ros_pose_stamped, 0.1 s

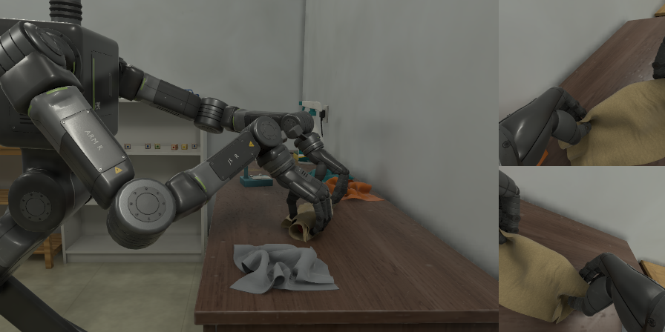R 546 -109 824, 6 14 -99, 93 -37 0, 30, tips 20 15 124, 21 62 126, 4 59 127, -12 56 123, -28 67 109. L 630 54 830, -6 -16 -99, -93 37 0, 1, tips 17 -31 123, 21 -48 125, 3 -47 125, -12 -49 120, -28 -50 110. Base. Camera 372 -942 1108, 5 98 -18, 100 -4 1
right_pose: {position: {x: 0.5457, y: -0.1090, z: 0.8235}, orientation: {x: -0.825, y: -0.559, z: -0.066, w: 0.042}}
right_gripper: {position: 0.0301}
right_thumb: {thumb_x: 0.0197, thumb_y: 0.0152, thumb_z: 0.1244}
right_index: {index_x: 0.0211, index_y: 0.0615, index_z: 0.1264}
right_middle: {middle_x: 0.0037, middle_y: 0.0590, middle_z: 0.1272}
right_ring: {ring_x: -0.0125, ring_y: 0.0563, ring_z: 0.1225}
right_little: {little_x: -0.0278, little_y: 0.0666, little_z: 0.1093}
left_pose: {position: {x: 0.6297, y: 0.0535, z: 0.8305}, orientation: {x: 0.559, y: -0.824, z: 0.049, w: 0.071}}
left_gripper: {position: 0.0012}
left_thumb: {thumb_x: 0.0169, thumb_y: -0.0315, thumb_z: 0.1233}
left_index: {index_x: 0.0213, index_y: -0.0484, index_z: 0.1249}
left_middle: {middle_x: 0.0026, middle_y: -0.0469, middle_z: 0.1251}
left_ring: {ring_x: -0.0121, ring_y: -0.0494, ring_z: 0.1200}
left_little: {little_x: -0.0279, little_y: -0.0495, little_z: 0.1096}
base: {forward: 0.0000, left: 0.0000, turn_left: 0.000}

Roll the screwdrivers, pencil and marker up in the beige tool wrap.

right_pose: {position: {x: 0.5462, y: -0.1084, z: 0.8232}, orientation: {x: -0.825, y: -0.559, z: -0.065, w: 0.041}}
right_gripper: {position: 0.0156}
right_thumb: {thumb_x: 0.0171, thumb_y: 0.0457, thumb_z: 0.1171}
right_index: {index_x: 0.0199, index_y: 0.0434, index_z: 0.1198}
right_middle: {middle_x: 0.0046, middle_y: 0.0463, middle_z: 0.1212}
right_ring: {ring_x: -0.0119, ring_y: 0.0505, ring_z: 0.1200}
right_little: {little_x: -0.0270, little_y: 0.0653, little_z: 0.1093}
left_pose: {position: {x: 0.6268, y: 0.0568, z: 0.8196}, orientation: {x: 0.563, y: -0.822, z: 0.043, w: 0.070}}
left_gripper: {position: 0.0237}
left_thumb: {thumb_x: 0.0149, thumb_y: -0.0215, thumb_z: 0.1243}
left_index: {index_x: 0.0213, index_y: -0.0714, index_z: 0.1259}
left_middle: {middle_x: 0.0026, middle_y: -0.0709, middle_z: 0.1261}
left_ring: {ring_x: -0.0131, ring_y: -0.0724, ring_z: 0.1220}
left_little: {little_x: -0.0279, little_y: -0.0735, little_z: 0.1096}
base: {forward: 0.0001, left: -0.0001, turn_left: 0.000}
